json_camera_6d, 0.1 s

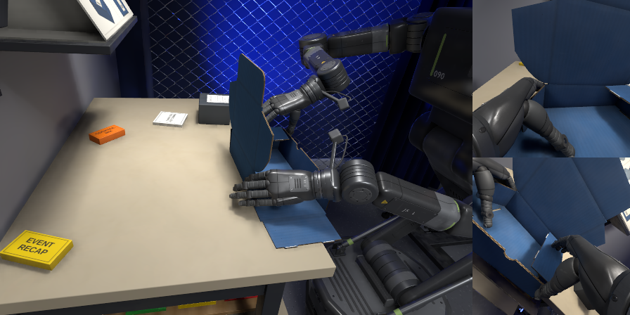R 103 -69 847, -36 74 56, -88 -7 -47, 96, tips 16 -11 123, 21 104 124, 4 106 125, -13 107 122, -28 103 103. L 53 66 707, -54 22 81, 84 11 53, 96, tips 23 32 114, 20 -75 126, 4 -106 125, -14 -121 117, -32 -112 97. Base. Camera 1234, 8 -86 -50
{"right": {"position": [0.103, -0.069, 0.847], "rotation": [0.304, 0.663, -0.684, -0.882, -0.075, -0.465], "gripper": 0.096, "thumb": [0.016, -0.011, 0.123], "index": [0.021, 0.104, 0.124], "middle": [0.004, 0.106, 0.125], "ring": [-0.013, 0.107, 0.122], "little": [-0.028, 0.103, 0.103]}, "left": {"position": [0.053, 0.066, 0.707], "rotation": [-0.027, -0.970, 0.243, 0.843, 0.108, 0.527], "gripper": 0.096, "thumb": [0.023, 0.032, 0.114], "index": [0.020, -0.075, 0.126], "middle": [0.004, -0.106, 0.125], "ring": [-0.014, -0.121, 0.117], "little": [-0.032, -0.112, 0.097]}, "base": [0.000, 0.000, 0.000]}

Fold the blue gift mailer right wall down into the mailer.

{"right": {"position": [0.102, -0.067, 0.849], "rotation": [0.300, 0.665, -0.684, -0.886, -0.072, -0.458], "gripper": 0.096, "thumb": [0.015, -0.010, 0.123], "index": [0.021, 0.104, 0.124], "middle": [0.004, 0.106, 0.125], "ring": [-0.013, 0.107, 0.122], "little": [-0.028, 0.105, 0.103]}, "left": {"position": [0.052, 0.074, 0.711], "rotation": [-0.002, -0.960, 0.278, 0.834, 0.152, 0.530], "gripper": 0.092, "thumb": [0.002, 0.026, 0.115], "index": [0.021, -0.072, 0.126], "middle": [0.004, -0.106, 0.125], "ring": [-0.014, -0.121, 0.117], "little": [-0.032, -0.112, 0.097]}, "base": [0.000, 0.000, 0.000]}
